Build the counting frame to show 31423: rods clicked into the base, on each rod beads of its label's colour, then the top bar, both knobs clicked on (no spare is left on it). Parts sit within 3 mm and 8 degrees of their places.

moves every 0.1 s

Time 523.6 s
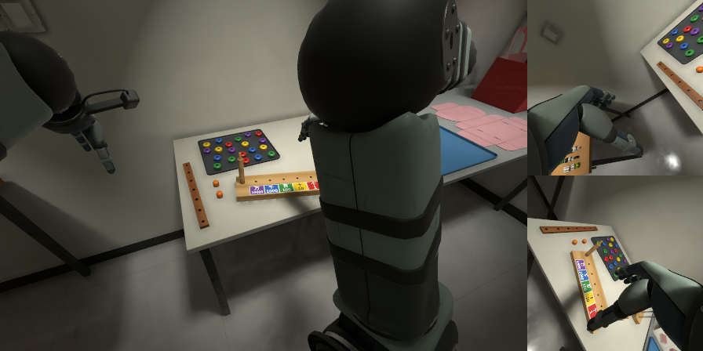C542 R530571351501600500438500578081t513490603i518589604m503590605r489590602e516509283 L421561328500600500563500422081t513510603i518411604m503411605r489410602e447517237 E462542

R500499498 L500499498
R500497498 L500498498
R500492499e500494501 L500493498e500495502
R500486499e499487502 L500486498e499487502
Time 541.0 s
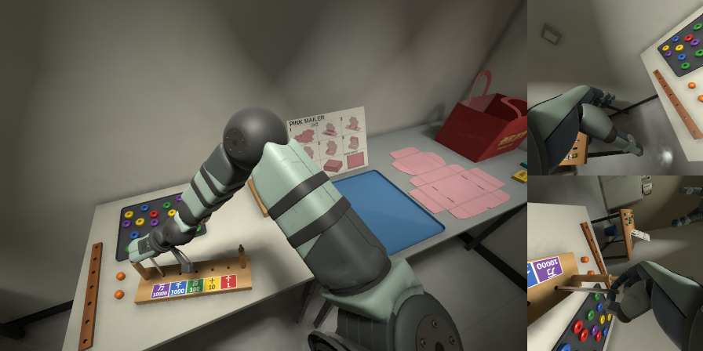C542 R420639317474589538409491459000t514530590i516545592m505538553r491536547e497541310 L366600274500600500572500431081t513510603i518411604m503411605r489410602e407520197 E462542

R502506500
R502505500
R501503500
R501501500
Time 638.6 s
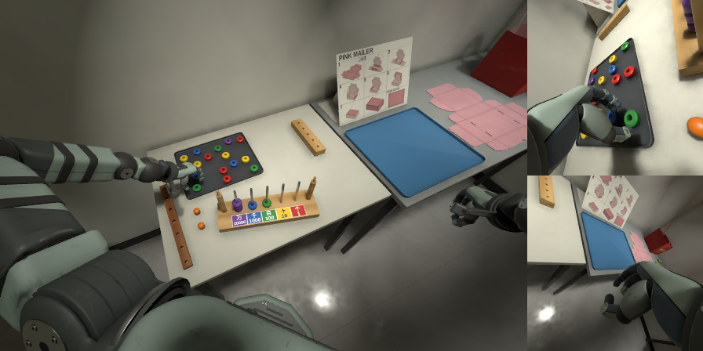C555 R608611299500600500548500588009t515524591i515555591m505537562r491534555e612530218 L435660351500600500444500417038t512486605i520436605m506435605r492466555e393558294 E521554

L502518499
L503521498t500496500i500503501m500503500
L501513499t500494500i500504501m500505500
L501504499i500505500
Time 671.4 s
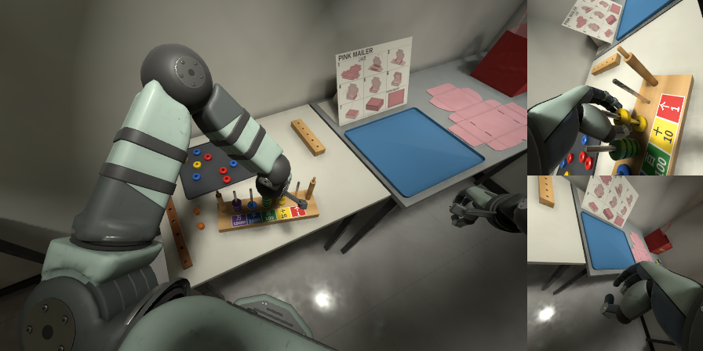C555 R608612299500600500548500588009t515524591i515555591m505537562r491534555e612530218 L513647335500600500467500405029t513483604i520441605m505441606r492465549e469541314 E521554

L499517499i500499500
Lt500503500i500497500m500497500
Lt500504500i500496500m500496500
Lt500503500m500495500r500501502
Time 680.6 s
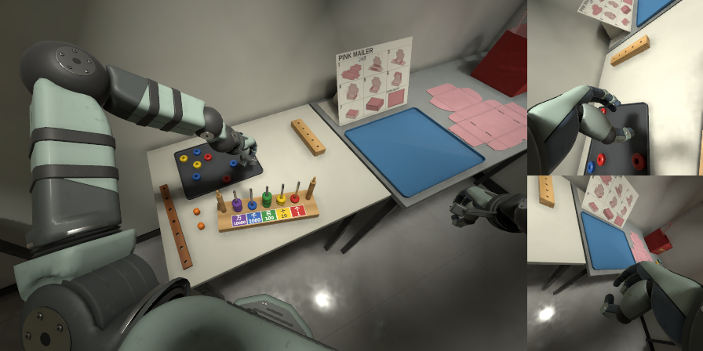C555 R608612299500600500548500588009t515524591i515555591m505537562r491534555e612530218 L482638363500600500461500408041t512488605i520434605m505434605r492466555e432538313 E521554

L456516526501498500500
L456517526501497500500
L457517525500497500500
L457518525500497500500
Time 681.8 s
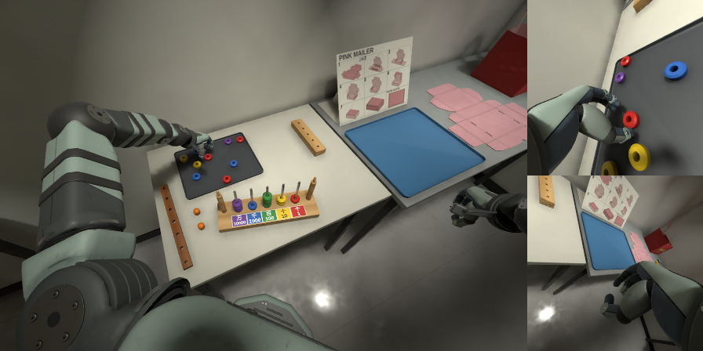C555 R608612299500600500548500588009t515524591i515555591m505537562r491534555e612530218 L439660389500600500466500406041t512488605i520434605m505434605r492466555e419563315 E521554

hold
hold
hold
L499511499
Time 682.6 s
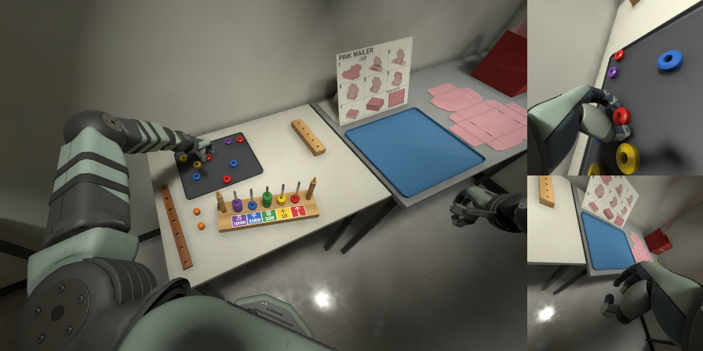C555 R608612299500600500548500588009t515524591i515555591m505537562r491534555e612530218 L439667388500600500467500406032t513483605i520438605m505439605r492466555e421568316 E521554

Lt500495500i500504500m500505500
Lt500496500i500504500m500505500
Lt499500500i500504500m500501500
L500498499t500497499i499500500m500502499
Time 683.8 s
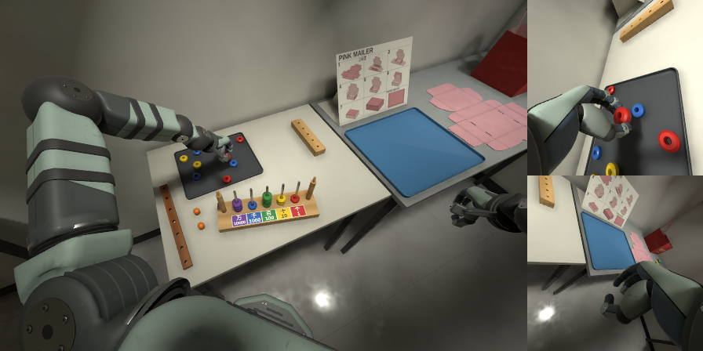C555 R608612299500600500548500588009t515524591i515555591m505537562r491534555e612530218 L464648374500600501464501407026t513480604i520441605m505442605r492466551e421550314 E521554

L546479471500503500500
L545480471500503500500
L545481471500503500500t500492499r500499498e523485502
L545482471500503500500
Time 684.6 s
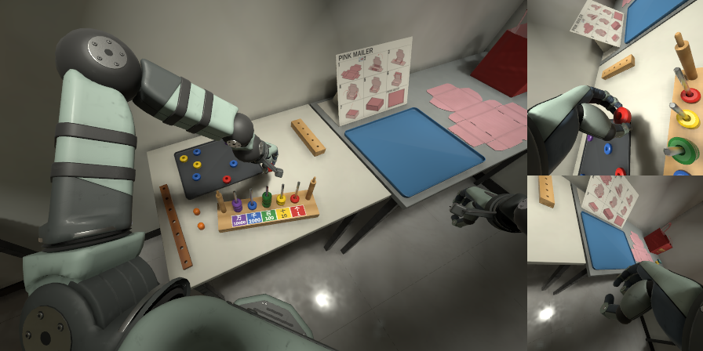C555 R608612299500600500548500588009t515524591i515555591m505537562r491534555e612530218 L505633350500600500457500410026t513480605i520441605m505442605r492465548e445535314 E521554

L546485470
L544488471500501500500e541494493
L538494475500501500500
L528499481
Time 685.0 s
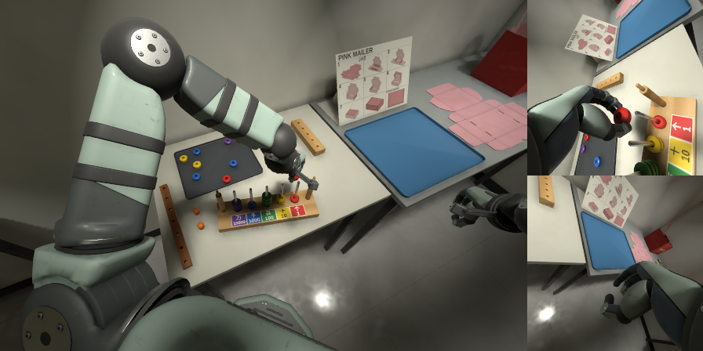C555 R608612299500600500548500588009t515524591i515555591m505537562r491534555e611530218 L522629339500600500455500411026t513480605i520441605m505442605r492465548e462532311 E521554

L515500490
L504500496
hold
hold
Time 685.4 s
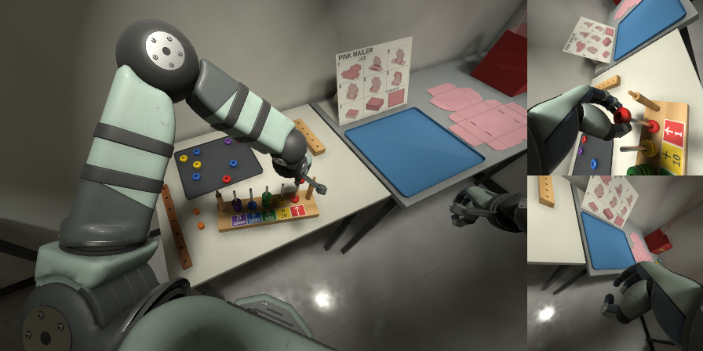C555 R608612299500600500548500588009t515524591i515555591m505537562r491534555e612530218 L525629337500600500455500411026t513480605i520441605m505442605r492465548e466532310 E521554

hold
hold
L499505500
L498512500
L498516500
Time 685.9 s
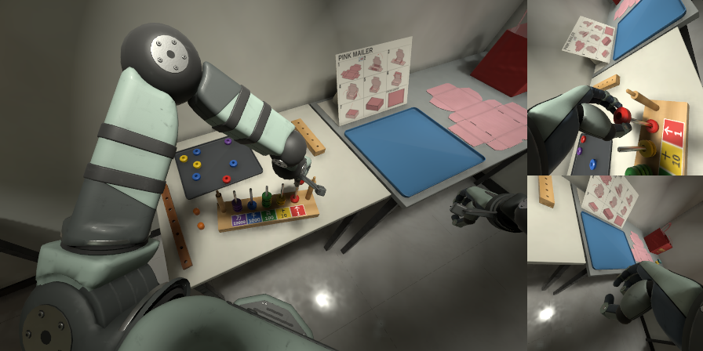C555 R608612299500600500548500588009t515524591i515555591m505537562r491534555e612530218 L525632338500600500455500411026t513480605i520441605m505442605r492465548e467533311 E521554

L499519500t500494498m500503499r500499500
L499526500t500498500i500501500m500501500
L499532499t500501500i500499500m500499500r500501500
L499533498r500501500
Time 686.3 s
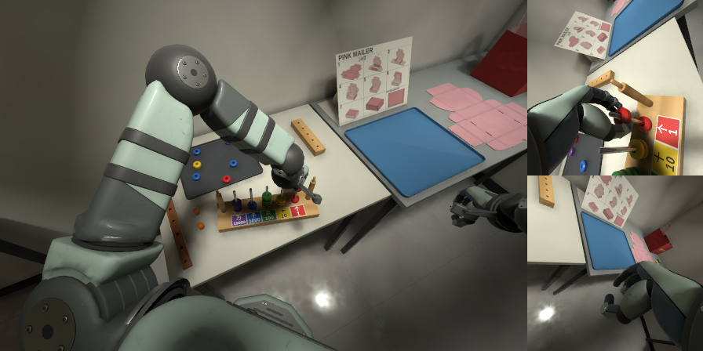C555 R608612299500600500548500588009t515524591i515555591m505537562r491534555e612530218 L525643338500600500455500411028t513481605i520440605m505441605r492465548e471541314 E521554

L498529499i500499500m500499500
L499517499t500501500i500499500m500499500
Lt500503500i500497500m500497500
Lt500506500i500495500m500495500r500500502
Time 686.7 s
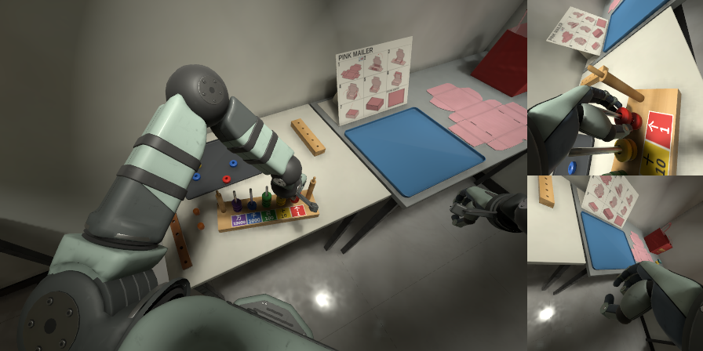C555 R608612299500600500548500588009t515524591i515555591m505537562r491534555e611530218 L525651337500600500455500411031t513482605i520438605m506439605r492465548e473547315 E521554

Lt500504500i500496500r500501505
Li500499500
L499497500r500501505
L499483500t500502500i500499500m500499500r500500503
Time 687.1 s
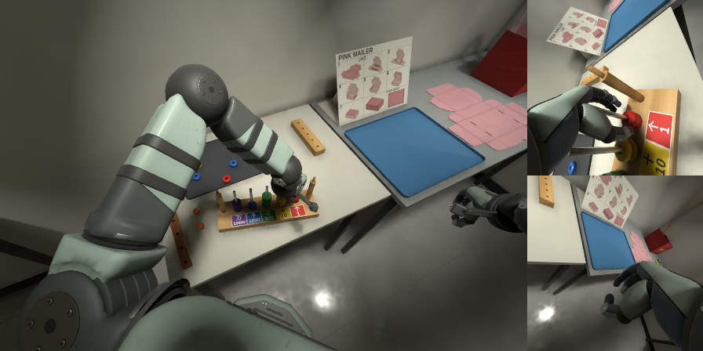C555 R608612299500600500548500588009t515524591i515555591m505537562r491534555e612530218 L525651338500600501455500411038t513486605i520435605m506435605r492466553e473547315 E521554

L498467499r500500502e488478495
L497455499m500499500r500500501
L494452499r500500501
L482463505500502500500
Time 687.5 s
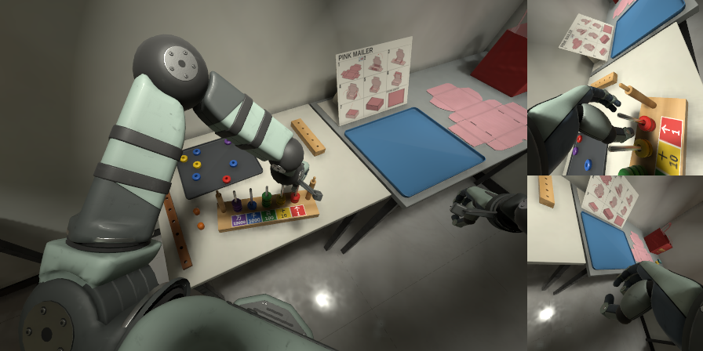C555 R608612299500600500548500588009t515524591i515555591m505537562r491534555e612530218 L524634337500600501455501411041t513488605i520434605m506434605r492466555e467535312 E521554

L467479513500505500500
L455496518500508500500
L449508519500511500500
L449515519499513500500e437519506
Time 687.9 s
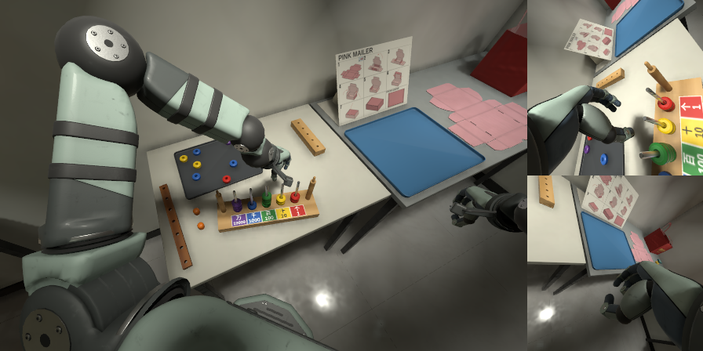C555 R608612299500600500548500588009t515524591i515555591m505537562r491534555e612530218 L507630344500600501445501416041t513488605i520434605m506434605r492466555e445532312 E521554

L450517519500514500500
L451520518500515500500
L452523518500515500500
L453524518500514500500
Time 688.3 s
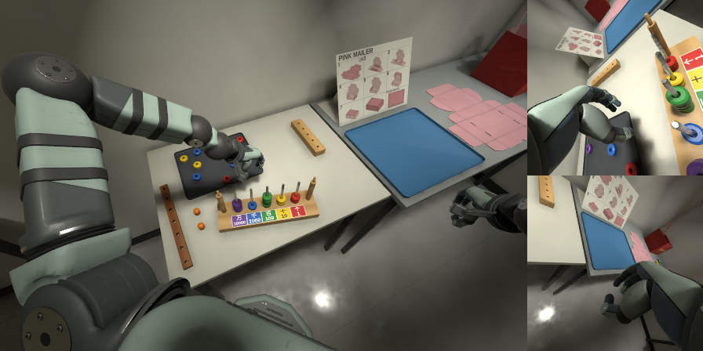C555 R608612299500600500548500588009t515524591i515555591m505537562r491534555e612530218 L486640352500600500429500430041t513488605i520434605m506434605r492466555e423543312 E521554

L454526518500514500500
L456529517500512500500
L459531515501509500500
L468531511501506500500
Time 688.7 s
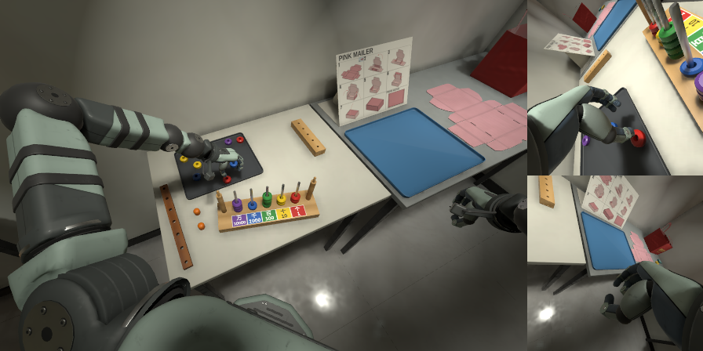C555 R608612299500600500548500588009t515524591i515555591m505537562r491534555e612530218 L467652359500600500418500443041t513488605i520434605m506434605r492466555e414553311 E521554

L479527507
L490515503
L498504500
hold
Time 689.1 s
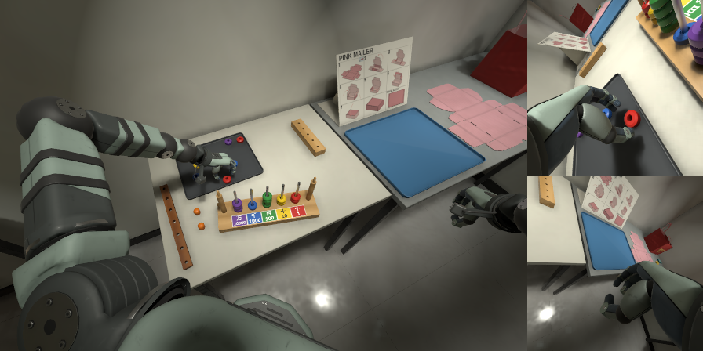C555 R608612299500600500548500588009t515524591i515555591m505537562r491534555e612530218 L462660362500600501416500445041t513488605i520434605m506434605r492466555e414558312 E521554

hold
hold
hold
L500511499
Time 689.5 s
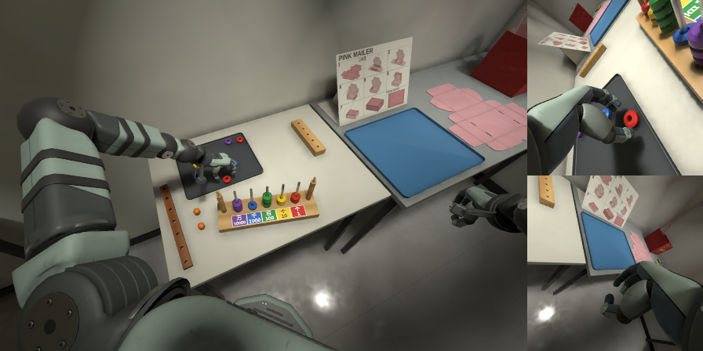C555 R608612299500600500548500588009t515524591i515555591m505537562r491534555e612530218 L462660362500600501416501445041t513488605i520434605m506434605r492466555e414558312 E521554

L500521498t500498500i500502500m500502500e505518506
L500518498t500495500i500505500m500505500
L500509499500500499500t500494500i500505500m500505500
Lt500495500i500505500m500506500
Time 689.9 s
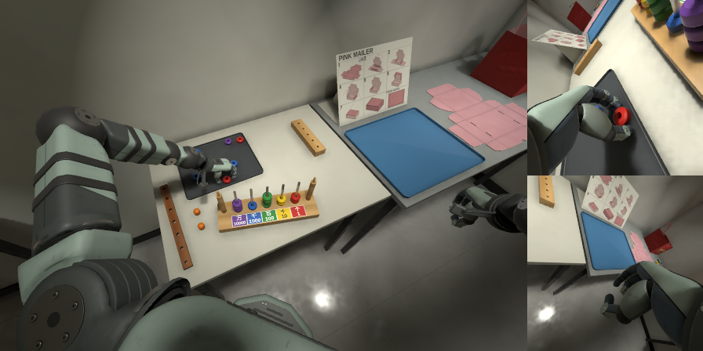C555 R608612299500600500548500588009t515524591i515555591m505537562r491534555e612530218 L462667361501600500416501445032t513483605i520439605m506439605r492466555e415563313 E521554

Lt500495500i500505500m500506500
Lt500495500i500505500m500506500
Lt500499500i500505500m500501500
L500497499t500495499i499501500m500502499
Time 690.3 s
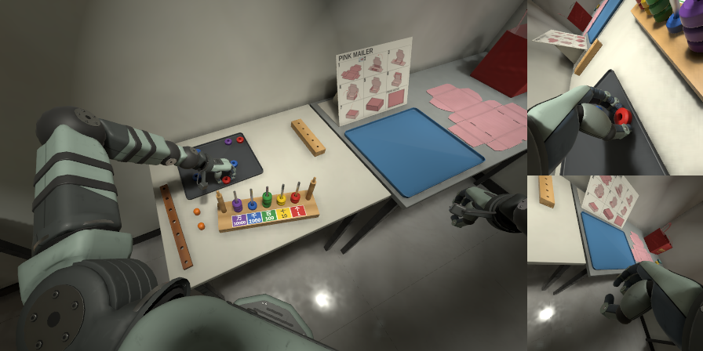C555 R608612299500600500548500588009t515524591i515555591m505537562r491534555e612530218 L462667361501600500416501445027t513482605i520443606m506442606r492466555e415564314 E521554

L501485499t500490497i499502499m500504498r500500498
L504470498500499500500t501489497
L514460494500497501500i500505499m500505499r500500497
L525458489500495501500m500506498
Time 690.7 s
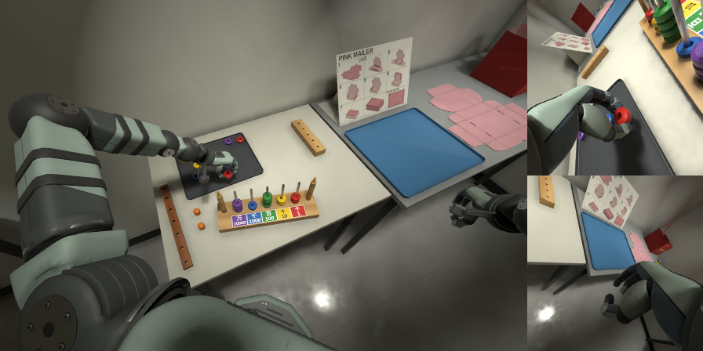C555 R608612299500600500548500588009t515524591i515555591m505537562r491534555e612530218 L466654360500600500418501443026t513480604i520442605m506442606r492466553e413556311 E521554

L535461486500493500500t500491499r500500498
L540466484500491500500i499505499r500500498e512478499
L543471483500490500500
L544474482500490500500t501490498r500500498
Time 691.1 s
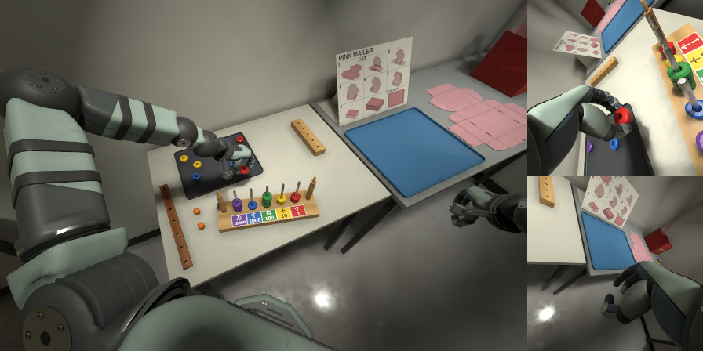C555 R608612299500600500548500588009t515524591i515555591m505537562r491534555e612530218 L484640353501600500427501432026t513481605i520442605m506443605r492466551e418545310 E521554

L546477481500490500500
L547479480500490500500
L548481480500490500500r500499498
L548484480500491500500
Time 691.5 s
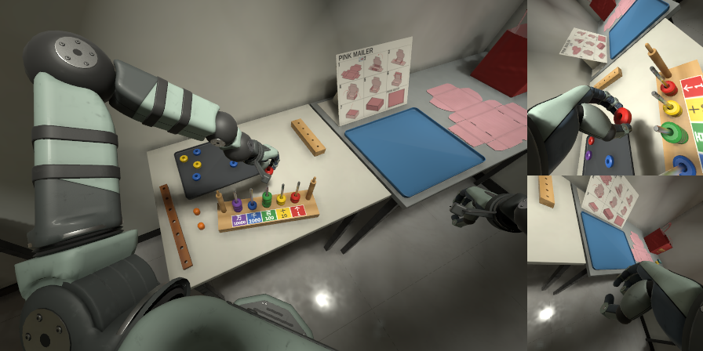C555 R608612299500600500548500588009t515524591i515555591m505537562r491534555e612530218 L504631346500600501437501422026t513481605i520442605m506443605r492466548e436536313 E521554

L548487479500492500500
L548490480500493500500e553493497
L539497483m499505499r500499499
L528503488
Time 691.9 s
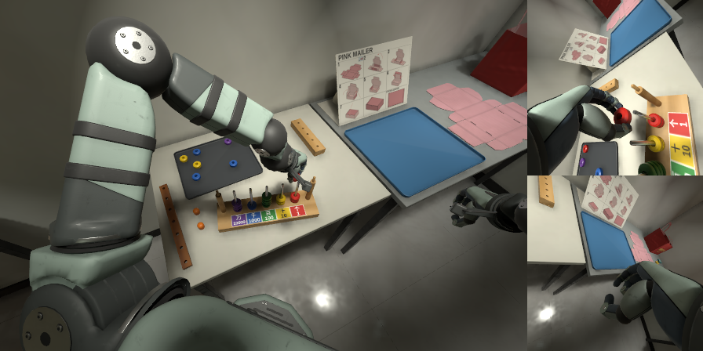C555 R608612299500600500548500588009t515524591i515555591m505537562r491534555e611530218 L522629338500600500443500418026t513481605i520442605m505443606r492465547e457532312 E521554

L514503493
hold
L499499499
hold
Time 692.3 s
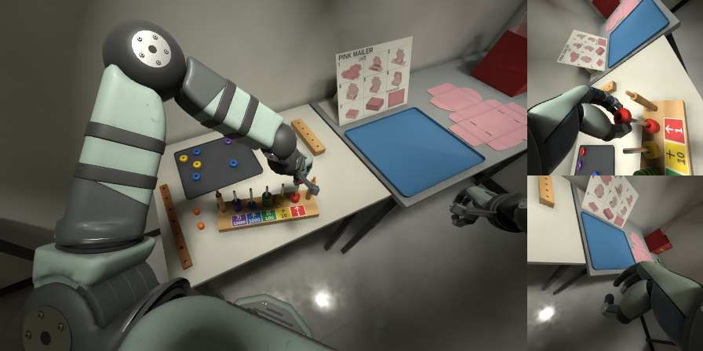C555 R608611299500600500548500588009t515524591i515555591m505537562r491534555e612530218 L525629337500600500443500418025t513480605i520442605m505443606r492464547e462532311 E521554

L499500500
L499505500
L498511500
L498516500
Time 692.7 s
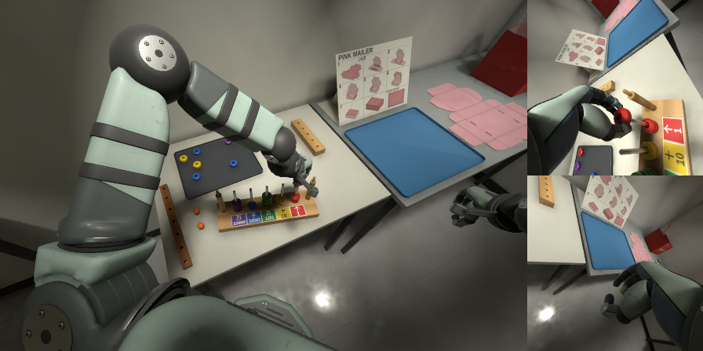C555 R608612299500600500548500588009t515524591i515555591m505537562r491534555e612530218 L525632338500600500443500418025t513480605i520442605m505443606r492464547e462534312 E521554

L498520500t501493499i499503499m500504499
L499526500t500498500i500501500m500501500
L499532499t500501500i500499500m500499500
L499533499
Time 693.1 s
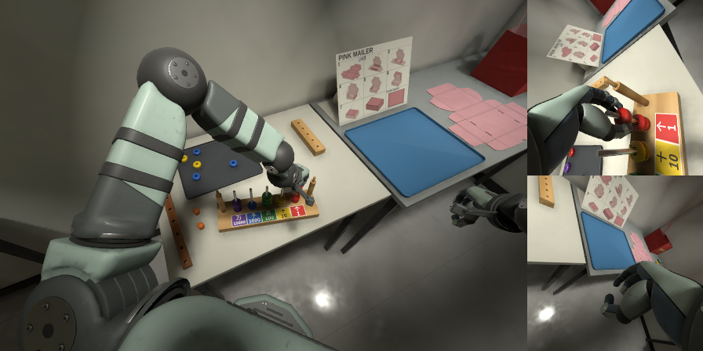C555 R608612299500600500548500588009t515524591i515555591m505537562r491534555e612530218 L525645338500600500443500418028t513482605i520441606m505442606r492464547e466541315 E521554

L499529499i500499500m500499500
L499517499t500501500i500499500m500499500
Lt500503500i500497500m500497500
Lt500506500i500494500m500494500r500501502
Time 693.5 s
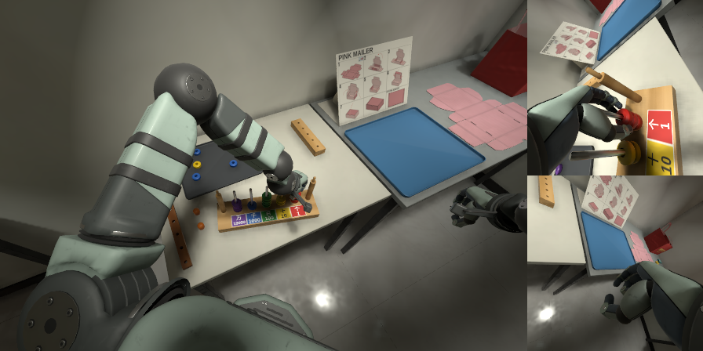C555 R608612299500600500548500588009t515524591i515555591m505537562r491534555e612530218 L525651338500600501443500418032t513484605i520439606m505439606r492464547e468547317 E521554

Lt500504500i500496500r500501504
Lt500502499m500497499r500501506
Lt500500499
L499491500r500501504
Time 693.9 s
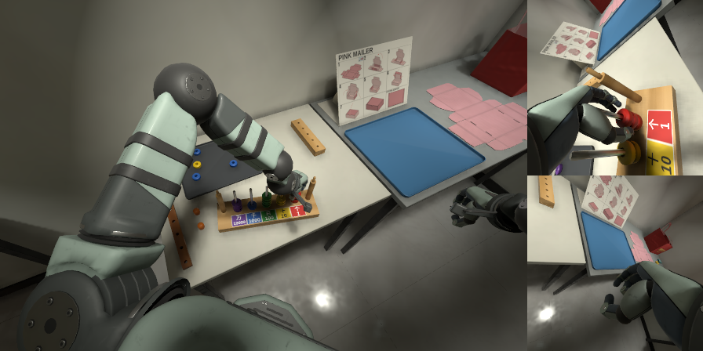C555 R608612299500600500548500588009t515524591i515555591m505537562r491534555e612530218 L525651338500600501443500418039t513487604i520436606m505435605r492466553e468547317 E521554

L498477499
L498464498r500500502
L499457498e487472491
L494459500500499500500e483475491
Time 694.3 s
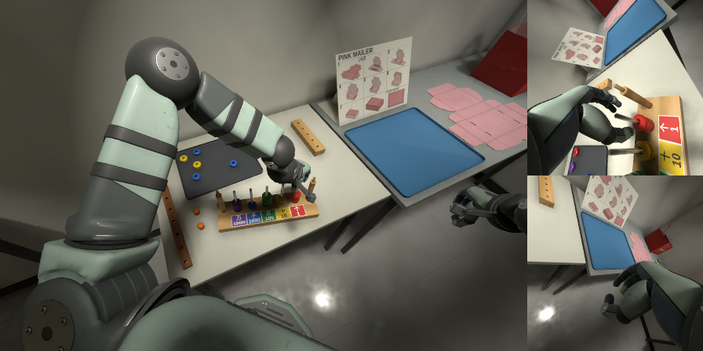C555 R608612299500600500548500588009t515524591i515555591m505537562r491534555e612530218 L525635337500600501443501418039t513487604i520436606m505435605r492466555e464538314 E521554

L485467502500498500500
L474474506500497500500t500499500
L462476510500494500500
L455477511500491500500
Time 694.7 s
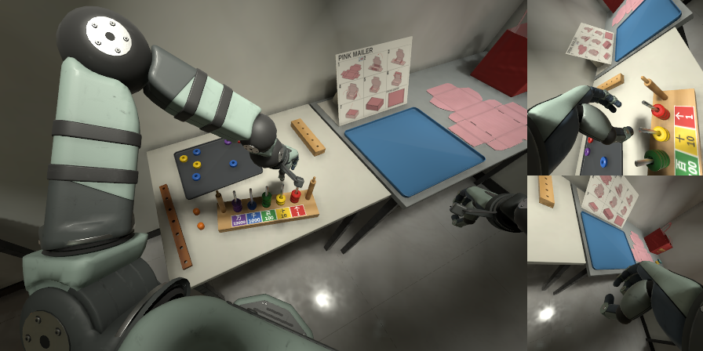C555 R608612299500600500548500588009t515524591i515555591m505537562r491534555e612530218 L512624340501600501449501414038t513486604i520436606m505435605r492466555e452529310 E521554

L452479511500490500500
L452481511500489500500
L452482512500489500500
L451483512500489501500e460498487
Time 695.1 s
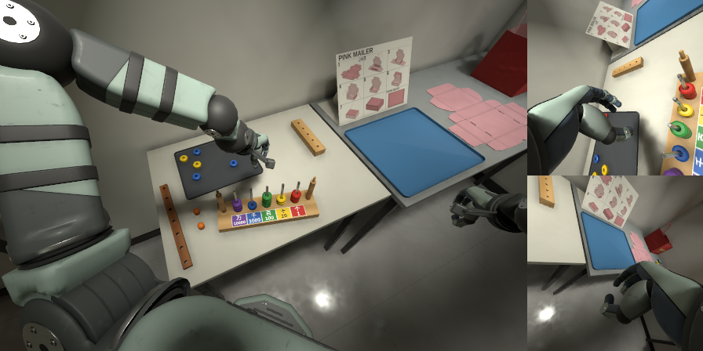C555 R608612299500600500548500588009t515524591i515555591m505537562r491534555e612530218 L492616345501600501464501407038t513486604i520436606m505435605r492466555e435524305 E521554

L451484512500489501500
L450486512500489500500
L451488512500491500500
L456493510500494500500
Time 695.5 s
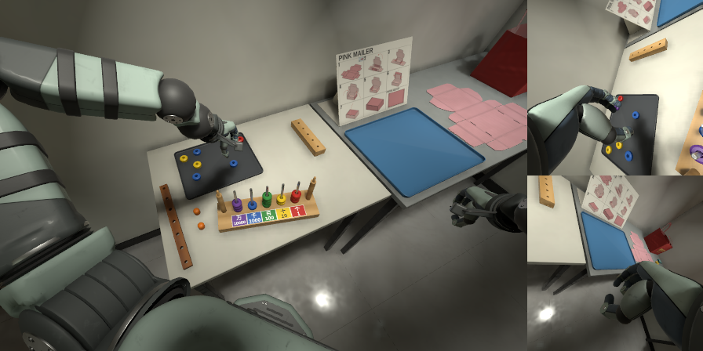C555 R608612299500600500548500588009t515524591i515555591m505537562r491534555e612530218 L472611351501600500477501403038t513486604i520436606m505435605r492466555e417525297 E521554

L465499508
L478502505
L491501502
L499500500
